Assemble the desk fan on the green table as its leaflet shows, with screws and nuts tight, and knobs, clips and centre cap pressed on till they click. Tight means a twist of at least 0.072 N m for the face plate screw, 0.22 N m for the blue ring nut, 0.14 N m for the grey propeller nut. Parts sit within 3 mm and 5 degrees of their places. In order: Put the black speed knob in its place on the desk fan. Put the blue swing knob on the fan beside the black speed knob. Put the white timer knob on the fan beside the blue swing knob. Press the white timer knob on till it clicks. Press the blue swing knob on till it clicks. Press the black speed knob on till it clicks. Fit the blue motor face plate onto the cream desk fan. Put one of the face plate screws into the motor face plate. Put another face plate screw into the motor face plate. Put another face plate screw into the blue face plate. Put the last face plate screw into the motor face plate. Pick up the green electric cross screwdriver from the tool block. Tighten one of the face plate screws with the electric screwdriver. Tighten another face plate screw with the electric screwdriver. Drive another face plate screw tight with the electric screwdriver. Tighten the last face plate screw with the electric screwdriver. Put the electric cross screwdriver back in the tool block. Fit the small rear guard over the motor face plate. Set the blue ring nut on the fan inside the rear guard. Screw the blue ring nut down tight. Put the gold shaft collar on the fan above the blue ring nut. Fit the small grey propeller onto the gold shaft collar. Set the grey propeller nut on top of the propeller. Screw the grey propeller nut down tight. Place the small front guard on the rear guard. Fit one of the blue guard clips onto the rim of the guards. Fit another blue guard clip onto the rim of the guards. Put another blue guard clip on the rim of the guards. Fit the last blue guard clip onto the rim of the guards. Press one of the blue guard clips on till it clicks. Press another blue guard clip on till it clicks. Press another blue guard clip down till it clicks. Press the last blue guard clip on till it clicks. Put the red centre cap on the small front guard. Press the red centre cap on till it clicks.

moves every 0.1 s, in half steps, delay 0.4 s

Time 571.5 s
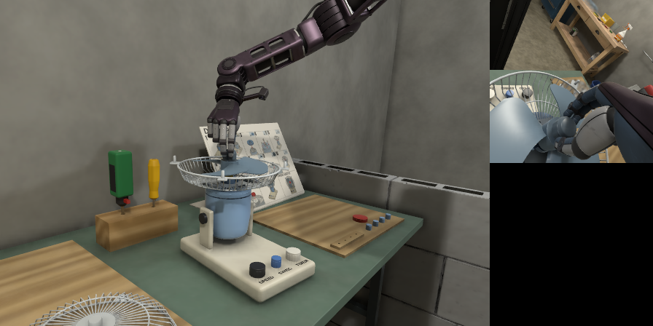C511 R498529433501600498485498401025t512521605i520560605m505559606r492534555l482532550e557454453

R511498485508596503500i498488497r500500498
R512502482511592500500t504518494i498487497r500500498l500500498
R502500495509614501500r499500498l500500498
R495496498496654502500
R495494498492666506500t509519494m501489496r500500498l500501498
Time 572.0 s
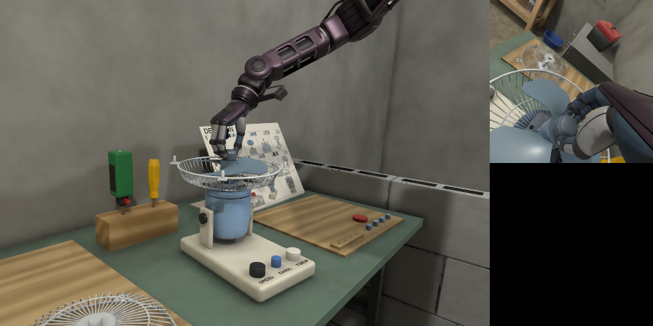C511 R498529433501600502417502444020t512524604i520558605m504556605r492534552l483533547e571449458

R495494498494628507500
R494496496501566502500
Rr500501499l500501499
R496496495
Rt506521493i498490497m500492497
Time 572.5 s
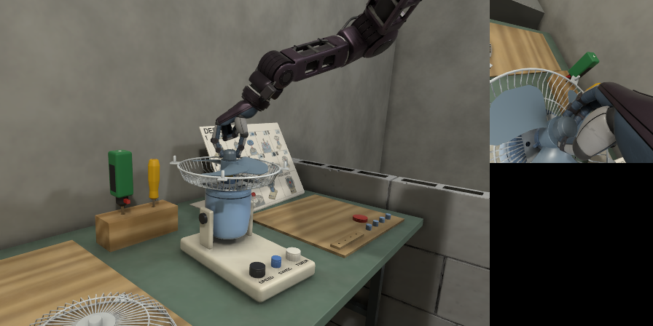C511 R498529432502600498409503542021t511524604i520557605m505556605r492534549l482533545e577465451

Rt504516495i499492498m500494498
R496496495501498502500t501506499i500497499m500498499
R496496495501494502500t500499500i500501500m500501500
R496498495500492500500t500497500i500503500m500503500
R496498495500484500500t500495500i500505500m500505500
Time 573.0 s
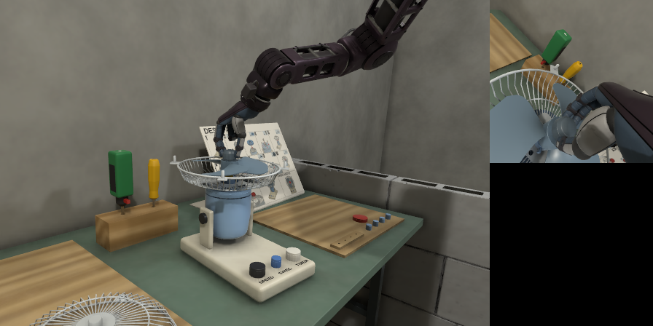C511 R498529433502600498418503557021t512523604i520557605m505555605r492534548l482534543e576467450

R498500496500448500500t501494500i500506500m500507500r500499502l500498502
R501500497498410501500t502495500i500504500m500507500r500499505l500499504e516442532
R504500500498392501500t501498500m500503500l500499504
R503498501497398503500
R500498500497408503500t500501500m500499500r500500502
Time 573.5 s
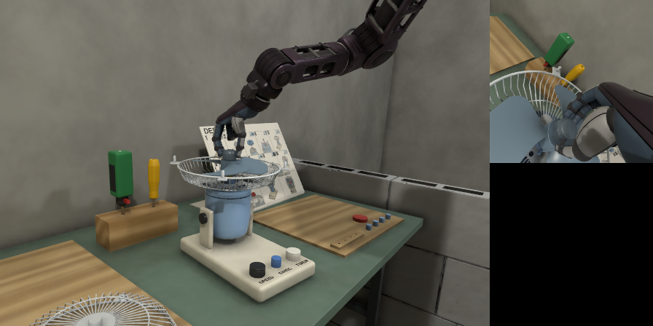C511 R497529432501600498414502551030t511518605i520560605m505559605r492534548l482534543e576465451

R498496501499422503500l500500501
R497496503499434503500r500500502l500500501
R499498503501438502500l500500501
R498500501499434503500l500500502
R501500497498418501500
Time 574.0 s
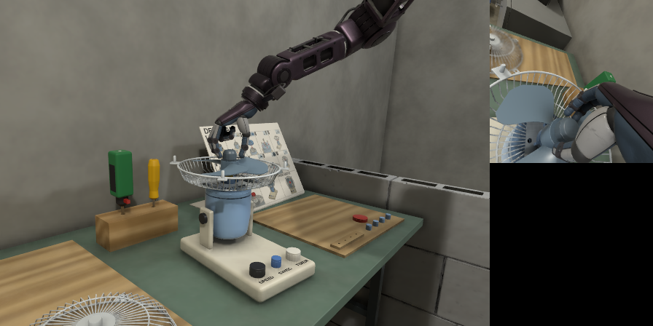C511 R498529432502600498403501474036t512515605i520563605m505564605r492533553l482533548e573450458

R499498494496400502500
R498496496497386503500
R497498497497384503500e418518470
R498498496499416503500
R498498496500458500500
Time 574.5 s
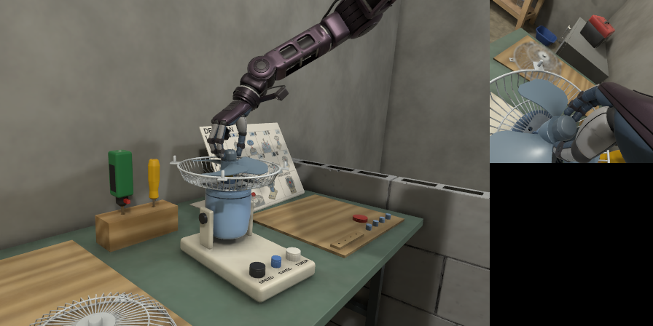C511 R498529433502600498433500426036t512515605i520563605m505563605r492533555l482533550e565452456

hold
hold
hold
hold
Rt500505500i500495500m500496500
